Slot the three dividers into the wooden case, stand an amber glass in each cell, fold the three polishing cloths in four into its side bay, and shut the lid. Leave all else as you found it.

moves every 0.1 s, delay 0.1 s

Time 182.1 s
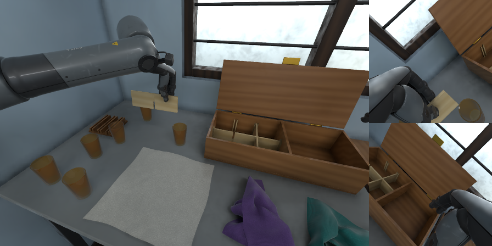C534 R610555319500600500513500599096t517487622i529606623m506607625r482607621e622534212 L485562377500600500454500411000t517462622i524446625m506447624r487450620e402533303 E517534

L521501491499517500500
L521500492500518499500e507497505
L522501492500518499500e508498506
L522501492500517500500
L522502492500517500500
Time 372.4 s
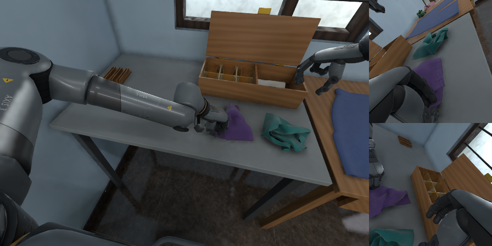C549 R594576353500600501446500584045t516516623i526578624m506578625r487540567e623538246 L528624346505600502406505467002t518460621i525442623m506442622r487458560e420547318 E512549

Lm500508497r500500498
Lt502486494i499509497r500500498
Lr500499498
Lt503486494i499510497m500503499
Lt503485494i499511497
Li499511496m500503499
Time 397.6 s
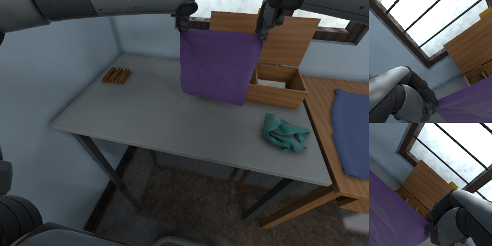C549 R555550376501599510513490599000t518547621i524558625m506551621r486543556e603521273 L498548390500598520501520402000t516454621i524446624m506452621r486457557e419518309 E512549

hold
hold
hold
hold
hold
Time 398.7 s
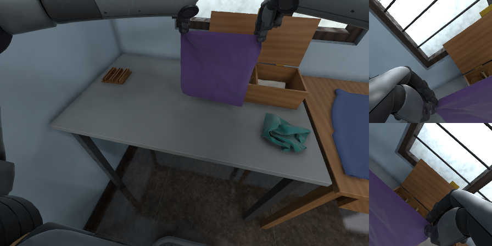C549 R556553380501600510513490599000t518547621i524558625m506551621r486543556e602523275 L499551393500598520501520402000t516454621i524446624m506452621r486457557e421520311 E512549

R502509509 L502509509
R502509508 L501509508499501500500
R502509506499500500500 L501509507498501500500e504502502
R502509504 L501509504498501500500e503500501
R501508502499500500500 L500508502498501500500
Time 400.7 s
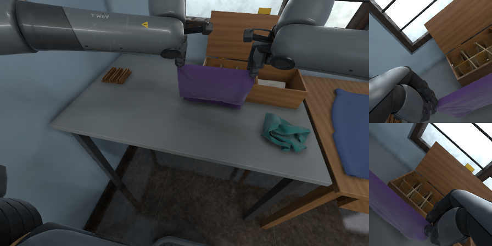C549 R552574362500600504513496599000t518547621i524558625m506551621r486543556e611527267 L494572376501600508495508400000t516454621i524446624m506452621r486457557e409524307 E512549

R496515482499500500500 L495515482
R496516482498500500500 L495516482498501500500
R496515482 L496516483
R496515483e504499493 L496515484498500500500
R496516483499500500500e503501495 L496516483
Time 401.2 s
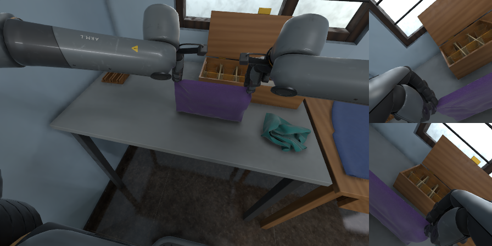C549 R549583352500600503513497599000t518547621i524558625m506551621r486543556e614529263 L492581366501600505494505400000t516454621i524446624m506452621r486457557e405526304 E512549

R496515484e503503496 L496516484499501500500
R497516484499500500500e503504496 L496516484498501500500
R497516485499500500500 L496515485498501500500
R497515486499500500500 L497514486498501501500
R497513488 L497513488
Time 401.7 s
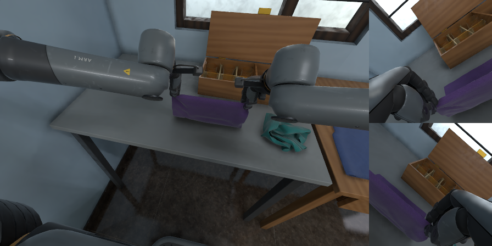C549 R547592344500600501513499599000t518547621i524558625m506551621r486543556e616532261 L490590357500600502492502400000t516454621i524446624m506452621r486457557e401529302 E512549

R498511489499500500500 L497511490499501500500
R498509491 L498509491
R498507493 L498507493499500500500
R499504497 L499504496
R500501499
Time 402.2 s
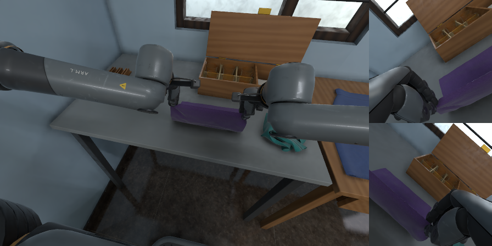C549 R546596339500600501513499599000t518547621i524558625m506551621r486543556e616533261 L489594353500600500492500400000t516454621i524446624m506452621r486457557e400530302 E512549

hold
hold
hold
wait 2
R502501505 L501500506500501500500e503497501
R503501511 L502501512
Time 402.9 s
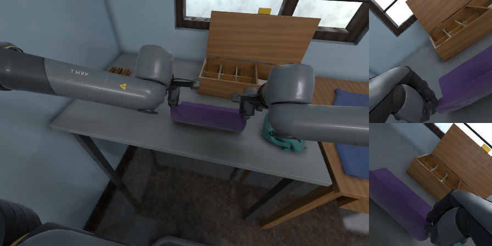C549 R547596340500600501513499599000t518547621i524558625m506551621r486543556e616533261 L489594354500600500491500400000t516454621i524446624m506452621r486457557e400529302 E512549

R504502515 L504502515500501500500
R505502516 L505503517500502500500
R505503518 L504503518
R505504519500500500500 L504504519500501500500
R505505520499500500500 L505506521
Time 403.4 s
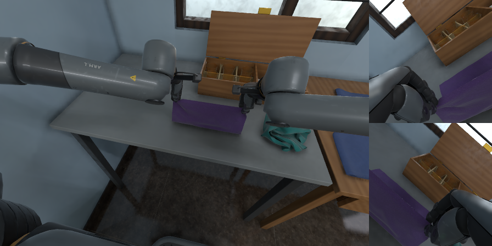C549 R549598350500600500513500599000t518547621i524558625m506551621r486543556e614535265 L491596363500600500489500401000t516454621i524446624m506452621r486457557e404531306 E512549

R505507521e494502511 L505507521499500500500
R506508522499500501500e493501511 L505509521
R506509521 L505511521499500500500
R505512519499500500500 L504513520
R505513518 L504513519499500500500
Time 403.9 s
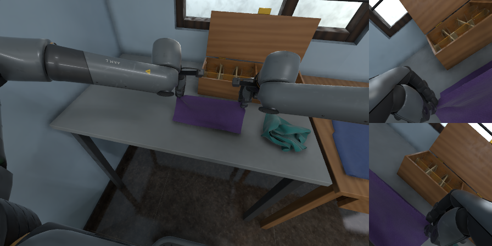C549 R552603361500600497513503599000t518547621i524558625m506551621r486543556e611537271 L494602375500600498489498401000t516454621i524446624m506452621r486457557e411534311 E512549

R504514518499500500500 L504515517e513504508
R504515517499500500500 L503516516499500500500e513505508
R504515515 L503515515499500501500
R503515513499500500500 L503516513
R503515511 L502516511499500500500
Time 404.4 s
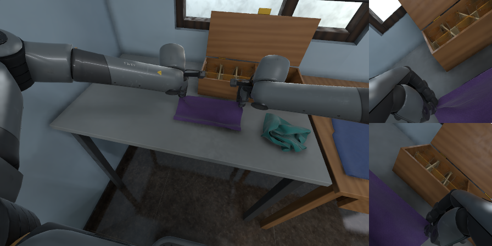C549 R554612370500600495513505599000t518547621i524558625m506551621r486543556e606542277 L496610384499600495489495401000t516454621i524446624m506452621r486457557e417539315 E512549

R503514510499500500500 L502515510
R502513509 L502514509499500500500
R501513508499500501500 L502513507499500500500
R502511506499500501500 L501511506499500500500
R501508504499500500500 L501510505499500500500
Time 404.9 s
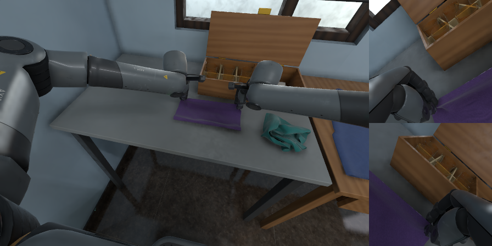C549 R555619374499600492513508599000t518547621i524558625m506551621r486543556e604546281 L498618388499600492489492401000t516454621i524446624m506452621r486457557e422543318 E512549

R501506503499501500500 L500507503499500500500
R501505502499500500500 L500506502499500500500
R501504502499500500500 L500504502
R501503501 L500503501499500501500
R500502500 L500502501
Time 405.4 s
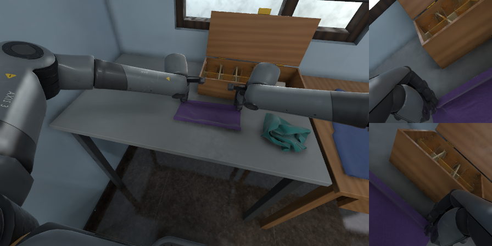C549 R555622376499600490513510599000t518547620i524558625m506551621r486543556e602548282 L498621390499600490489490401000t516454621i524446624m506452621r486457557e424545319 E512549

L500501500500500500500
hold
R500499500
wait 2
Rt502515493i499487495m500495498r500500501 Lt503483492i499512495m500505497
R500499500501500500500t500504498i499493497m500500501r500499505 L500500500501500500500t502494497i500506498m500499500r500502504
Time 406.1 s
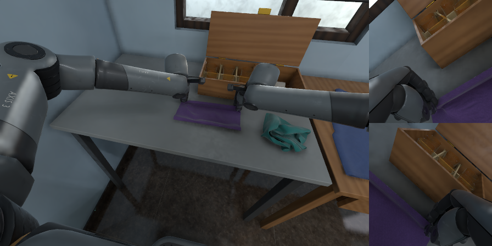C549 R555622376499600490513510599000t518547621i524558625m506551621r486543556e602548282 L498621390499600490489490401000t516454621i524446624m506452621r486457557e424545319 E512549

Rt499490502i500501499m500508502 Lt501509502i500495500m500490503r500500506
R500499500501500500500t499488503i500502500m500508503r500497507 L499499500502500500500t501510502i500496500m500491503r500502509
R500499501502500500500t498481503i501507500m500514503r500498507 L500498501t501517503i501490501m500488503
R500498501502500500500t499489502i500504501m500506502r500499505 L501498501502500500500t500508502i500496501m500495501
R501498501502500499500t500491500i501507500m500507500 L501497502502500500500t500509500i501493500m500493500
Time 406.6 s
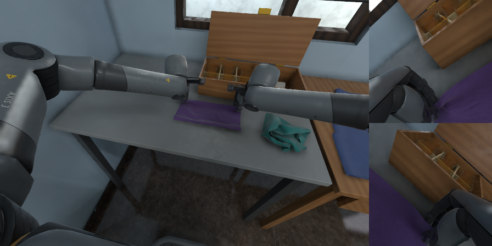C549 R555621376499600493513507599016t517531624i525563624m506563625r487540566e603548282 L498621390499600494489494401013t517468624i525438625m506439625r487459566e423545318 E512549

R501496502502500499500t500498500i500502500m500502500 L500497502502500500500t500502500i500499500m500498500
R500493503503500500500t500497500i500504500m500504500 L501492503503500499500t500505500i500495500m500494500
R500488503503500500500m500502500e501493498 L501489503503500499500t500502500i500498500m500498500e498494499
R501488502502500500500t500498500m500502500 L501488503503500500500t500503500i500496500m500496500e500491499
R501489503502500500500i500501500m500501500 L501489502i500498500m500498500e499495499
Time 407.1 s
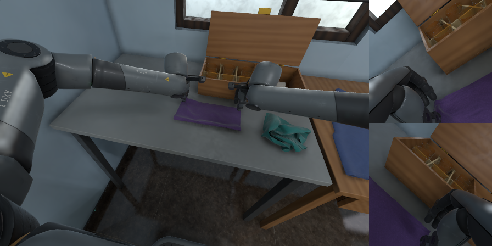C549 R556617378500600498513502599024t517527624i525567625m506567625r487540566e603546281 L498617392500600499489499401022t517473624i525434625m506434624r487459566e423543318 E512549

R501493502502500500500i500501500 L501492502501500500500t500502500m500498500e499496499
R500495501 L501495501501500499500e498498499
R500497501
L500499500
hold
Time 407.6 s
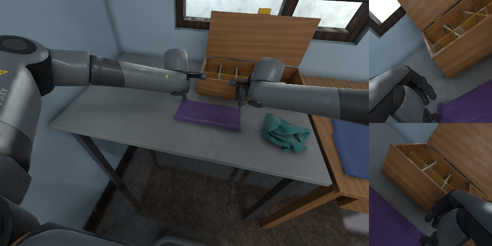C549 R556614379500600500513500599025t517526623i525568625m506568625r487540566e604545281 L499614393500600500489500401026t517474624i525432625m506432624r487459566e422542318 E512549

hold
R499498497501496500500t500499500m500501500 L495496499500504500500i500499500
R499496494501492500500t500498500i500501500m500502500 L490492497500507500500t500501500m500499500
R499495493501488500500 L486489496500509500500
R498495492501485500500t500498500i500502500 L485488496500512500500i500499500m500499500
R498495492501484500500m500501500 L484488497500513500500t500501500m500499500
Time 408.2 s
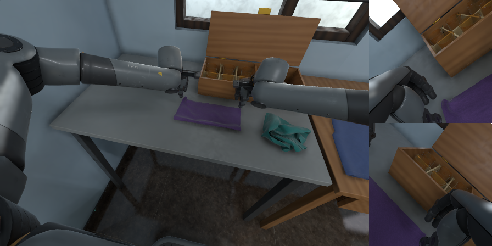C549 R556613377500600501499499600028t517524623i526569625m506569625r487540566e607544277 L494611392500600500477500403027t517475624i525431625m506431624r487459566e415539315 E512549

R499494492501484500500t500498500i500502500m500501500 L484487497500513500500t500501500i500499500m500499500
R499494491501483500500t500499500m500501500 L483487496500513500500
R499494491500483500500t500498500m500502500 L483487496500513500500t500501500i500499500m500499500
R499494492500484500500i500501500 L483487496500513500500t500501500
R498495492501484501500i500501500e503491494 L482488497499513500500t500501500i500499500m500499500
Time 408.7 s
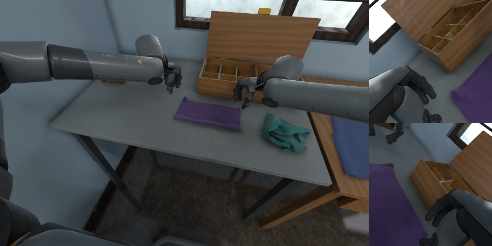C549 R555610372500600502468498595032t517522623i526571625m506571625r487540566e610541273 L485603390500600501453501412029t517476624i526430625m506430625r487459566e406535308 E512549

R499497492501484501500 L481489497499513500500t500501500
R499499493500484500500t500499500i500501500m500501500 L480489497500512500500
R499501495500484500500 L478490498500512500500
R500502496500484500500t500499500i500501500 L476492499499512501500e492494491
R499503496500484500500 L475494499499512501500
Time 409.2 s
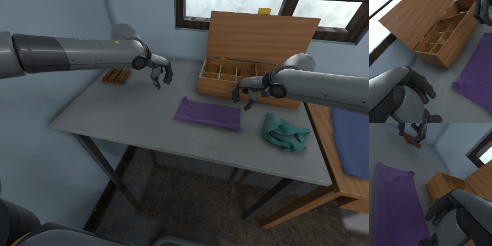C549 R554609368498600503440496580035t517521623i526572625m506573625r487540566e611540272 L474598388500600500434501425031t517477623i526429625m506429625r487459566e399532302 E512549

R499504496500484500500t500499500 L476493499500512500500
R499505496500483500500 L474493499500512500500
R499504497501483501500i500501500m500501500 L475493499500512500500
R499504497501484501500 L475494499499512500500
R499504497500484500500t500499500 L475493499499512501500
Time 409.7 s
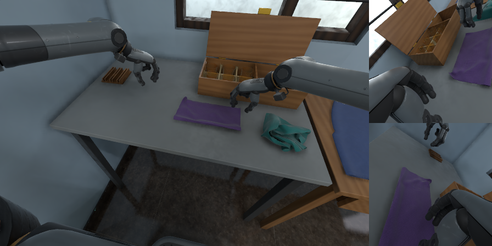C549 R553611366496600503418495557036t516521623i526573625m506573625r487540566e610546273 L460594387500600501418501442031t517477623i526429625m506429625r487459566e395533298 E512549

R499504497500483500500e494509507 L475493499500512501500
R499504497501484500500e494506507 L476493499500512500500
R500504497501486500500 L479494499500511500500
R500503497500487500500 L482495499500509500500
R500502498500491500500 L486496499499507500500
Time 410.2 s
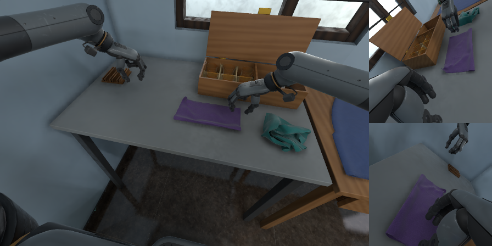C549 R553613364495600502405494531037t516520623i526574625m506574625r487540566e607550277 L447590387500600501408501462031t517477623i526429625m506429625r487459566e394534297 E512549

R499502498500494500500 L489497499499505500500
L493498500
R500500500500499500500
hold
hold
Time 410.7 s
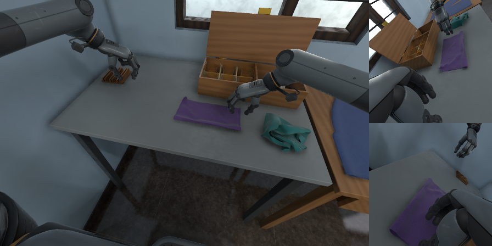C549 R552614364494600502403494523037t516520623i526574625m506574625r487540566e606551278 L443589387501600500406500467031t517477623i526429625m506429625r487459566e394535297 E512549

R501504501
R501508502
R501512502
R501513503
R501513502
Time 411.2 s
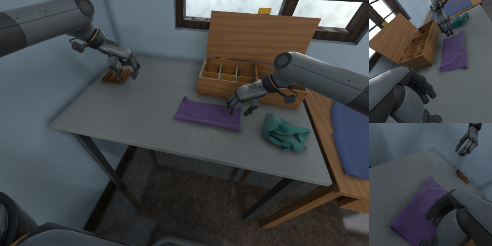C549 R553618365494600502403494523037t516520623i526574625m506574625r487540566e605554279 L443589387500600500406500467031t517477623i526429625m506429625r487459566e394535297 E512549

R501511501
R501509501
R500507500
R500506500
R500504500
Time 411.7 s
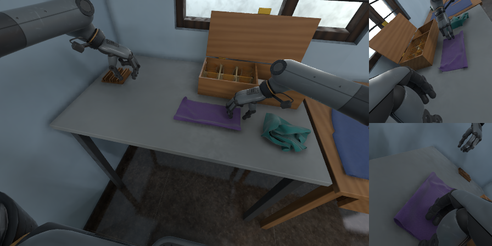C549 R553623365494600502403494523037t516520623i526574625m506574625r487540566e604557280 L443589387500600500406500467031t517477623i526429625m506429625r487459566e394535297 E512549

R500503500
R500503500
hold
R500502499
hold
hold
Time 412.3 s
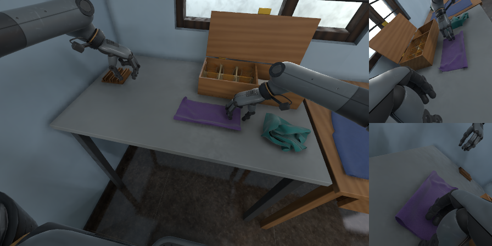C549 R553625365495600502403494523037t516520623i526574625m506574625r487540566e604557280 L443589387500600500406500467031t517477623i526429625m506429625r487459566e394535297 E512549

Rt501502501i500498500m500498500
Rt501504500
Rt501509499i500495499m500495499r500500498
Rt501502500i500499500m500499500r500500501
Rt500502500i500497500m500497500r500500501
Rt500501500i500499500m500499500r500500501
Rt501507499i500496499m500496499r500500498
Rt501513497i500494499m500494498r500500497
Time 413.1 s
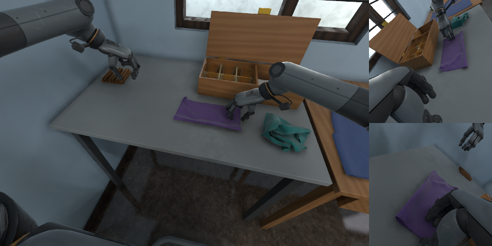C549 R553625365495600502403494523028t517524623i526569624m506569624r487540567e604557280 L443589387500600500406500467031t517477623i526429625m506429625r487459566e394535297 E512549

Rt501515497i499493499m500493498r500500497
Rt502518494i499491498m500491497r500500497
Rt501510497m500494498r500500497
Rt501511496i499492498m500493498r500500497
Rt500506498r500500497
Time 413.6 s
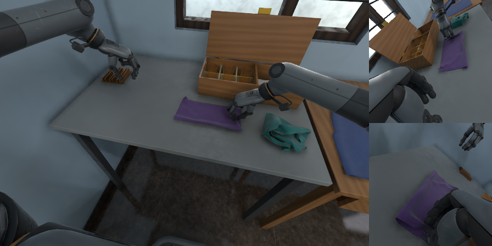C549 R553625365494600502403494523000t519544618i525559622m506559621r487540562e604558280 L443589387500600500406500467031t517477623i526429625m506429625r487459566e394535297 E512549

Rt501510497i499493499m500494499r500500497
Rt501511496i499492498m500495499
Rt501512495i499490497m500494498r500501498
Rt501513495i499489497m500493498
Rt501514494
Ri499489496m500493497r500501499
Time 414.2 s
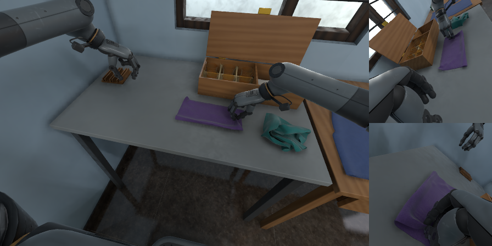C549 R553625365494600502403494523000t518544620i524558624m506554622r487541557e604557280 L443589387500600500406500467031t517477623i526429625m506429625r487459566e394535297 E512549

Rt502516493i499488495m500492496
Rr500501499
Rm500492497r500501499
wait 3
Ri499487495m500492496
R500500500t501514494i499488496m500494497r500500501
R500499500t500504499i500494498m500499499r500499505
R500498500t499490503i500503500m500508502r500497507
Rt498483503i501507500m500512502r500499505
R500499500t498484503i500505500m500510502r500500506
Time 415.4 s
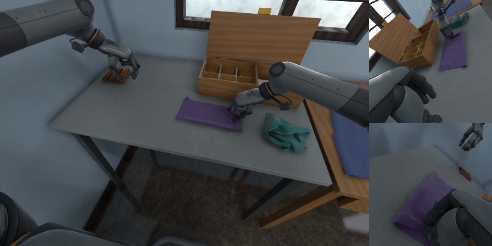C549 R553625365494600502403494523006t517538622i525560624m506560624r487540562e604557280 L443589387500600500406500467031t517477623i526429625m506429625r487459566e394535297 E512549

R500498500t499486502i501509501m500510501r500500504
Rt500495500i500503500m500503500
R500497500t500493500i501507500m500507500
R501496500500500501500t500498500i500503500m500502500e501496499
R502493499501500503500t500494500i501507500m500506500e503498498
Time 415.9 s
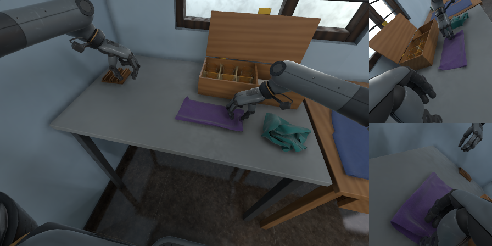C549 R553623365494600502403493523030t516524624i526570624m506570625r487540566e605556280 L443589387500600500406500467031t517477623i526429625m506429625r487459566e394535297 E512549

R503492499501500505500m500504500e504500496 Le501495499
R503492499501500506500
R503495499501500505500
L500501499
hold
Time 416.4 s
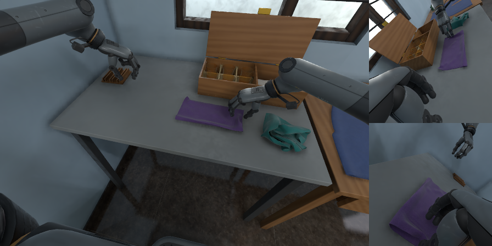C549 R554620365486599504404485523038t516520624i526574624m506574625r487540566e606557278 L443589387500600500406500467031t517477623i526429625m506429625r487459566e394534297 E512549

hold
hold
R500502500
R500504500
R500505500
R499506500
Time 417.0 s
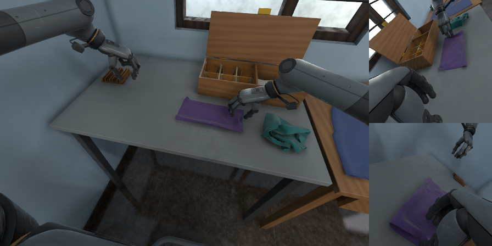C549 R554621365486599503404485523038t516520624i526575624m506574625r487540566e606558278 L443589387500600500406500467031t517477623i526429625m506429625r487459566e394534297 E512549

R499506500
R500505500
R500504500
R500503500
R500503500
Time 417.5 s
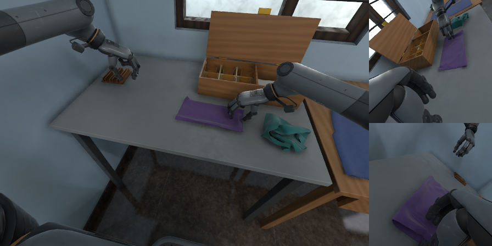C549 R554624365486599503404485523038t517520623i526575624m506574625r487540566e606559278 L443589387500600500406500467031t517477623i526429625m506429625r487459566e394534297 E512549

hold
R500504500
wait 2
R500504500500500501500t500502500m500499500
R500504500500500502500t501507499i500498500m500497499
R500504500500500503500t501515497i500494499m500493498r500500497
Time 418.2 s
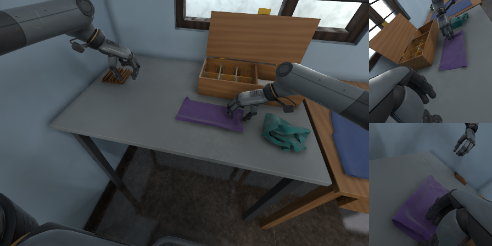C549 R554624365486599504404485523038t517520623i526574624m506574625r487540566e606559278 L443589387500600500406500467031t517477623i526429625m506429625r487459566e394534298 E512549

R500504500501500503500t501517497i499493499m500493498
R500503500501500503500t502520495i499490498m500491497r500500497
R501501499501500503500t501514496i499491498m500492498r500500497
R501500499501500503500t501512496i499492498m500492498r500500497
R500499500501500503500t501510497i499493499m500493499
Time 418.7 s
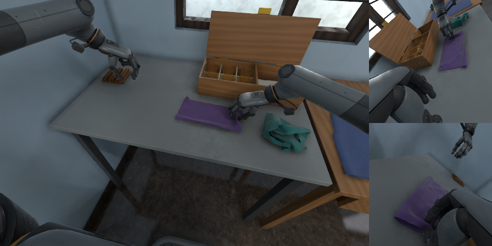C549 R554625365481598505405480522002t519544618i525562622m506562621r487541562e606562277 L443589386500600500406500467031t517477623i526429625m506429625r487459566e394534297 E512549

R500500500t498485506i500503503m500503504r500500505
Rt499491504i500503502m500504503r500500505
Rt500502500i500497499m500498500r500500502
Rt499489503i500501501m500502501r500500502
Rt499487503
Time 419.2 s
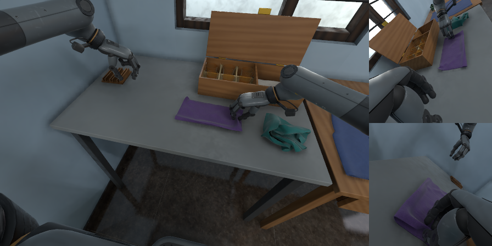C549 R554625365479598506405478522003t518541620i525561623m506560623r487540565e606562277 L443589387500600500406500467031t517477623i526429625m506429625r487459566e394534297 E512549

Rt499487503i500503501
Rt499489502
Rt499491502
Rt499490502i500502500m500502500
R501502500499500499500t499489502
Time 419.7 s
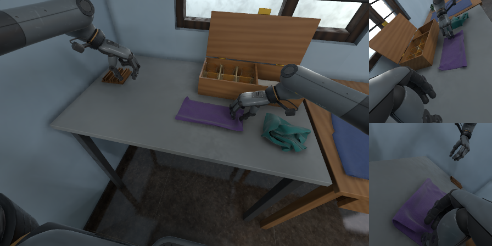C549 R554624365479598506405478522016t517532623i525564624m506564625r487540567e607562277 L443589387500600500406500467031t517477623i526429625m506429625r487459566e394534297 E512549

R501501499t499488502m500502500
R501499499499500498500t500486501i500504500m500504500
R501496500499500497500t500490501i500502500m500502500
R498491500499500496500t500488500i501506500m500506500
R495486499499500495500t500498499i500502500m500502500e500484502
